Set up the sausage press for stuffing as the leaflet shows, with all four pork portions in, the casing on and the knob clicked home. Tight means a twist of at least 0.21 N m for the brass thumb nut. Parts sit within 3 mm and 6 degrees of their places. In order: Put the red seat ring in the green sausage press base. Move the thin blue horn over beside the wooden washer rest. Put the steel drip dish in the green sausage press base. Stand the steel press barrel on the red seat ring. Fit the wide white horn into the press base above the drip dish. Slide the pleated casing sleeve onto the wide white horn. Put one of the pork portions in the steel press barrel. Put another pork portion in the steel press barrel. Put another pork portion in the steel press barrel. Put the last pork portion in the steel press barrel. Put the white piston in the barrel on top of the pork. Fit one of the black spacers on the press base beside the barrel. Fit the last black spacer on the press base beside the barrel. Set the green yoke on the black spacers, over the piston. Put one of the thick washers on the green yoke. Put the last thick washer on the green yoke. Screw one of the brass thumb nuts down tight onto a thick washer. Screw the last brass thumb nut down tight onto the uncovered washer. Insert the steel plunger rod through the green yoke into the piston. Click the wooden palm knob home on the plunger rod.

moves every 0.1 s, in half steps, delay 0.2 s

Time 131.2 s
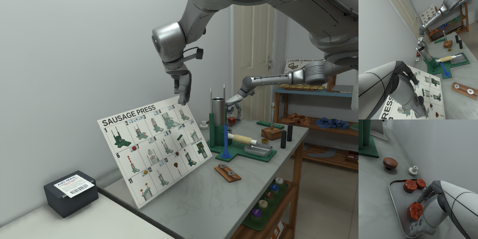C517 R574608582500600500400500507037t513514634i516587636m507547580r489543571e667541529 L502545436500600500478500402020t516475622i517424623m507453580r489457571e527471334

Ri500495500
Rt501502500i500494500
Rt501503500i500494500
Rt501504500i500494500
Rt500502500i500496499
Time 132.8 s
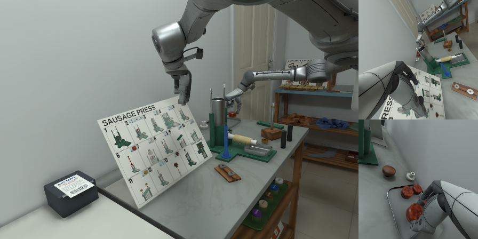C517 R573597580500600501400500507027t513518634i516576635m507547572r489544564e671538533 L502545436500600500478500402020t516475622i517424623m507453580r489457571e527471334

R477420434t500515498m500501498r500501498e502478508
R476420433t500515498m500501498r500502499e494476505
R474420434t500515498m500501499e485472504
R473418433t500515497
R474418432t500515497
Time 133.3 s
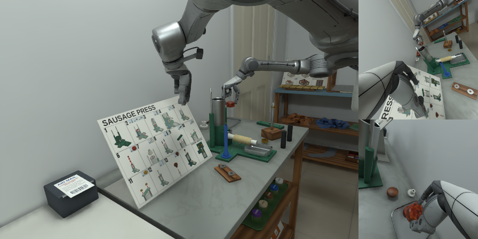C517 R566576564500600501400500507027t513518634i516576636m507548568r489546561e675532536 L502544436500600500478500402020t516475622i517424623m507453580r489457571e527471334

R476420433497498501500t500515497
R474418434t500514498
R474418434t500514498
R476420433t500514498
R476420433t500514498
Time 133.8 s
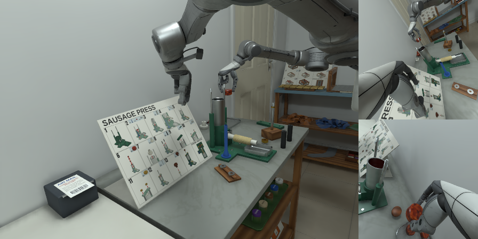C517 R558555546500600500400500507027t513519634i516576636m507548568r489547560e669524537 L502545436500600500478500402020t516475622i517424623m507453580r489457571e527471334

R473424429t500514498
R470432424t499514498
R467446417t499514498
R466464412t499515498
R469482414t499515498e454482476
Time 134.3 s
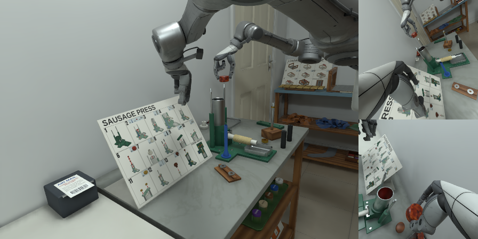C517 R550534527500600500400500506028t513518634i516576636m507548568r489547560e659514534 L502545436500600500478500402020t516475622i517424623m507453580r489457571e527471334

R472496423t499515498
R478506439t499515497i502485496
R484508455t499515497
R491508470t499515497
R496504481t499515498i502486497
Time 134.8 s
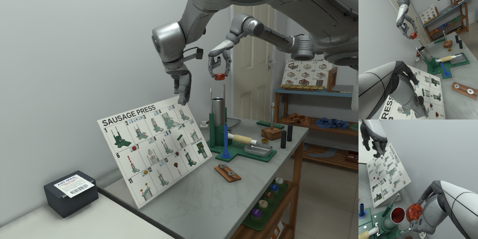C517 R541531506500600500400500506028t513518634i516576635m507548568r489547560e647510528 L502545436500600500478500402020t516475622i517424623m507453580r489457571e527471334

R498502489t499515498
R500500493t499515498
Rt499515498
Rt499515498
Rt499515498
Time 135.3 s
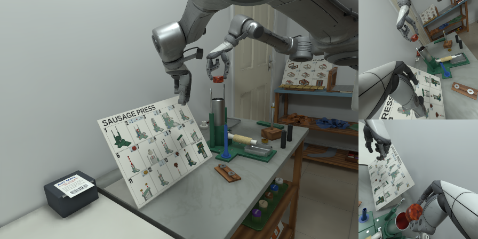C517 R539532501500600500400500506028t513518634i517575635m507548568r489547560e645511526 L502545436500600500478500402020t516475622i517424623m507453580r489457571e527471334

Rt499515498
Rt499515498
Rt499515498
Rt499515498
R504504498t499515497
R503518499501500503500t499515497
R503536499t499515497
R502550501501500503500t499515498
R503554499501500503500t499515498
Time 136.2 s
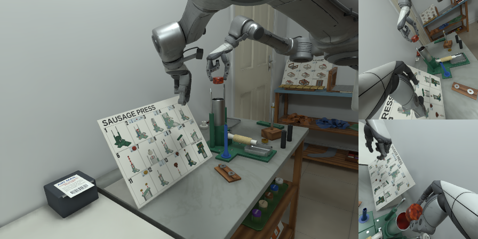C517 R539534501499600500400499506028t513518634i517576635m507548568r489547560e645513526 L502545436500600500478500402020t516475622i517424623m507453580r489457571e527471334

R503550499501500503500t499515498
R503546499501500503500t499515498
R503540499t499515498
R503532499t499515498
R503522499t499515498
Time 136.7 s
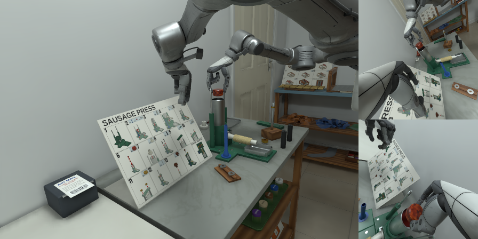C517 R539548501497600500400497506028t513518634i517576635m507548568r489547560e647523526 L502545436500600500478500402020t516475622i517424623m507453580r489457571e527471334

R503510499t499515497
R504504498t499515497
Rt499515497
Rt498515498
Rt498515498
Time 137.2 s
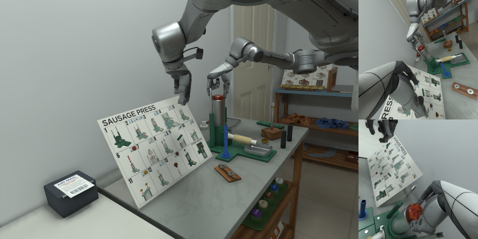C517 R539554501497600500400497506028t513518634i517576635m507548568r489547560e648526525 L502545436500600500478500402020t516475622i517424623m507453580r489457571e527471334

Rt498515498
Rt498515498
Rt498515498
Rt498515497
R503498499t499508499i501493499
Rt500500499i500499500
Rt500499500i500501500
hold
Rt500500501i500501499
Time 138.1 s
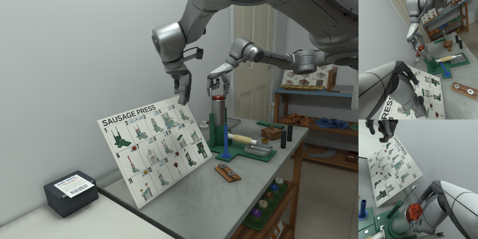C517 R539554501497600500400497506029t513517634i517576636m507548568r489547560e648526525 L502545436500600500478500402020t516475622i517424623m507453580r489457571e527471334

Rt500499500i500501500
Rt499496500i500505500m500500501
Rt499493499i500511500m500499506r500498505
Rt499492500i500513500r500497507
Rt499491500i500512500m500500506r500497507
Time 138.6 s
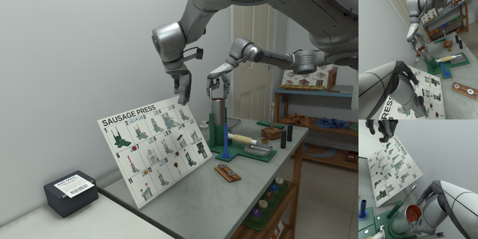C517 R539554501497600500400497506033t513515634i516579636m507548568r489547560e648526525 L502545436500600500478500402020t516475622i517424623m507453580r489457571e527471334

Rt499491500i500511500m500500506r500499506
Rt498490500i500511500m500500506
Rt498490500i500510500r500500503
Ri500510500
Rt499493499i500507500m500500501
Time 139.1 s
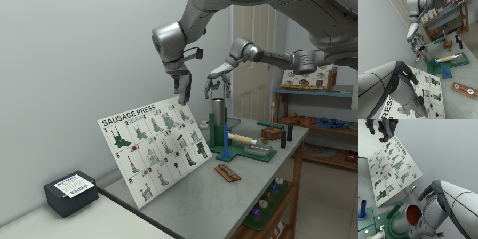C517 R539554501497600500400497506056t510501634i516599636m507547578r489543570e648526525 L502545436500600500478500402020t516475622i517424623m507453580r489457571e527471334

Ri500506499
Ri500504499
hold
Rt500503501i500498501
R504486501t501506501i500494501
R504470501t502510501i500491501
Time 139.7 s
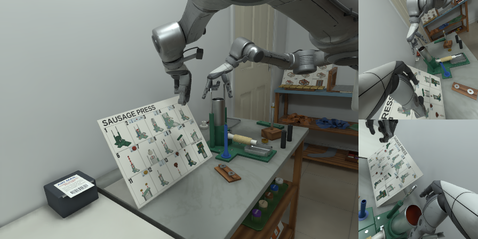C517 R539554501497600500400497506073t509491633i516612634m507547580r489543571e648526525 L502545436500600500478500402020t516475622i517424623m507453580r489457571e527471334

R507456500t502511500i500490500
R511448502t502509500i500490500
R520444513t501508500i500489500
R532446524t501503500i500495500
R549450535t501503500i500496500
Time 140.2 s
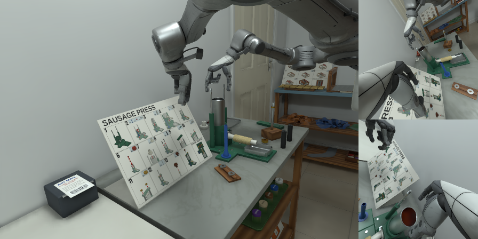C517 R540545502497600500400497506052t511504634i516597636m507547580r489543571e648522526 L502545436500600500478500402020t516475622i517424623m507453580r489457571e527471334

R564454548t501502500i500498500
R573462559e562478537
R573472567499500497500t501503500
R560494575t500498500
R543524580499500497500t500503500i500495500m500500499r500500499
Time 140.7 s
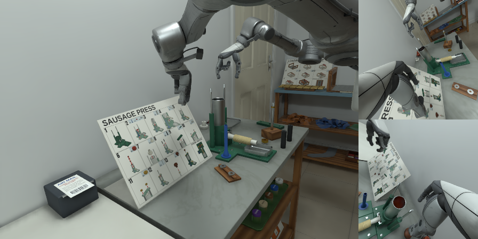C517 R555533514496600501400496506044t512509634i516591636m507547580r489543571e660516535 L502545436500600500478500402020t516475622i517424623m507453580r489457571e527471334

R523552576t500499500i500499500m500499500r500501500
R506570569i500499500m500499500r500501500
R495580564t500501500i500503500m500500501r500500501
R493582560i500502500
R491582559
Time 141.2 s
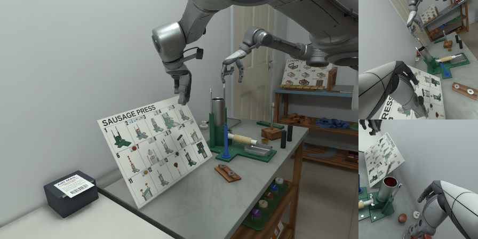C517 R562544534498600500400498506042t512509634i516589636m507546580r489544571e672520539 L502545436500600500478500402020t516475622i517424623m507453580r489457571e527471334

R491582559501500498500
R491582559
R491582559
R490582558
R491582559502502501500
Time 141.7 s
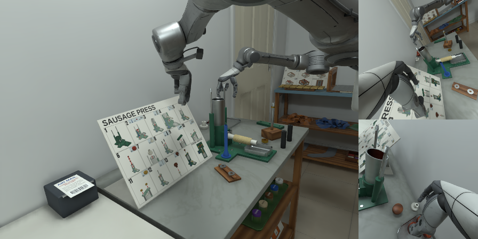C517 R559567551500600499400500506042t512511634i516591636m507547581r489544572e670529536 L502545436500600500478500402020t516475622i517424623m507453580r489457571e527471334

R491580557
R490574554
R494566542
R497558529
R499548516
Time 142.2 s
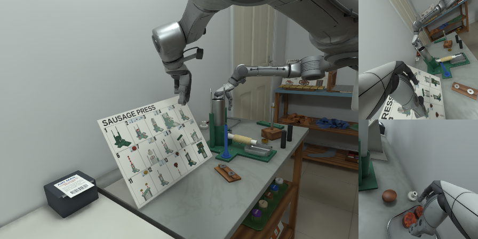C517 R556589567500600499400500507042t512511634i516591636m507547581r489544572e662534530 L502545436500600500478500402020t516475622i517424623m507453580r489457571e527471334

R501536506
R500524500
R503514499
R503506499
R503502499
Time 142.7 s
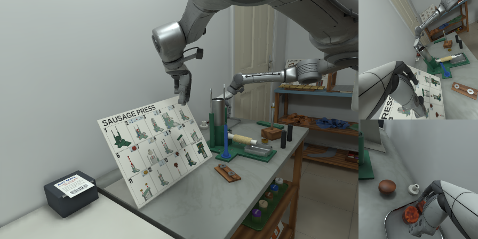C517 R555600570500600500400500507042t512511634i516591636m507547581r489544572e655537525 L502545436500600500478500402020t516475622i517424623m507453580r489457571e527471334

hold
hold
R504498498
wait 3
R504506498
R504518498501500498500
R502522497
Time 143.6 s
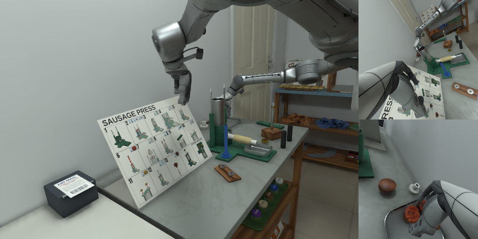C517 R555601570500600500400500507042t512511634i516591636m507547581r489544572e654538525 L502545436500600500478500402020t516475622i517424623m507453580r489457571e527471334

R502520497
R503514495
R504508498
R504502498
hold
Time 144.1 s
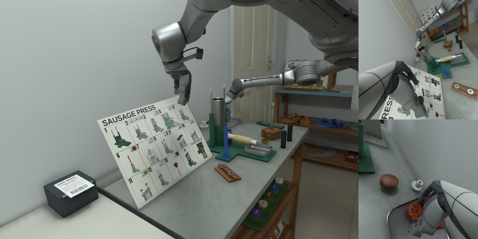C517 R555607570500600500400500507042t512511634i516591636m507547581r489544572e652539522 L502545436500600500478500402020t516475622i517424623m507453580r489457571e527471334

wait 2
Ri500497500
Rt500502500i500496500
Ri500496500
Ri500495500
Rt500501500i500495500
Rt500501500i500495500
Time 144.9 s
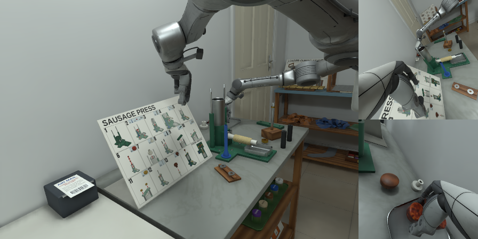C517 R555607570500600500400500507039t512512634i516587636m507547581r489544572e651539522 L502545436500600500478500402020t516475622i517424623m507453580r489457571e527471334

Rt500501500i500495500
Rt501502500i500494500
Ri500494500
Rt501503500i500494500
Rt501504500i500494500
